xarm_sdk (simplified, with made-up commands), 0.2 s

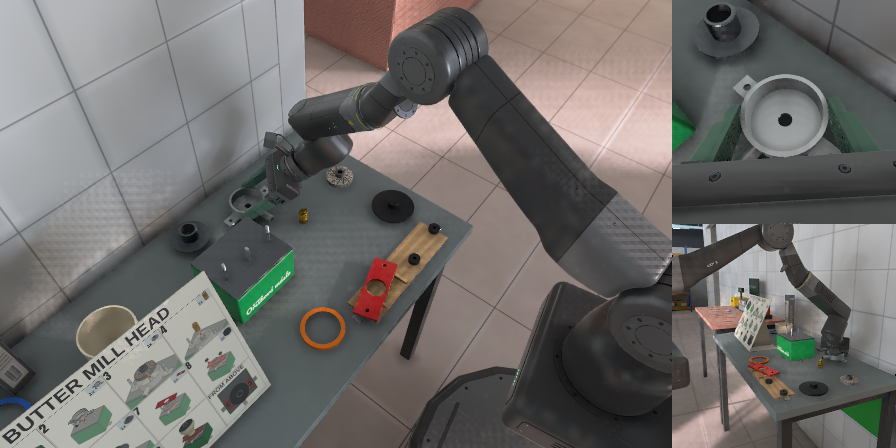R 789 -68 34, 60 50 -63, 64 -77 0, 75. Base. Camera 284 482 868, 29 -55 -78, -87 -50 3
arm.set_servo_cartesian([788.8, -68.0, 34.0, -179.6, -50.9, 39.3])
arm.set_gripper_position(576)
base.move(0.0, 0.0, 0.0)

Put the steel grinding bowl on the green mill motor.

arm.set_servo_cartesian([786.0, -64.3, 80.6, -179.8, -51.0, 39.4])
arm.set_gripper_position(433)
base.move(0.2, 0.2, 0.0)
